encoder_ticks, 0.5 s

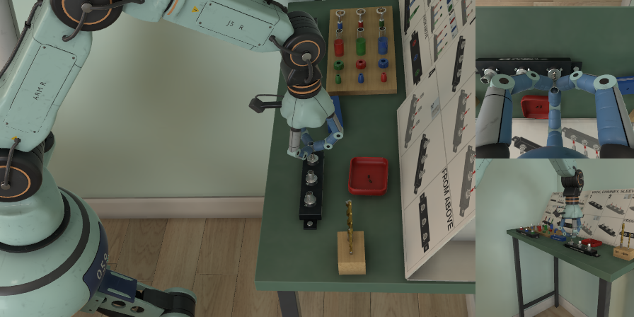R joints -14 22 95 -3 52 -42, 481 119 50, 1 0 -100, 54 84 1, 6, tips 0 -12 132, 10 6 132, -9 5 132. Torso joints 191. Camera 552 -797 958, -16 70 -70, 99 8 -15
1893,2300,3128,2014,2642,1565,6,0,-12,132,10,6,132,-9,5,132,191

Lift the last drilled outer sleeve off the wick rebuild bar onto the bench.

1818,2270,3161,1997,2646,1649,0,0,2,121,-8,-5,115,9,-6,114,191
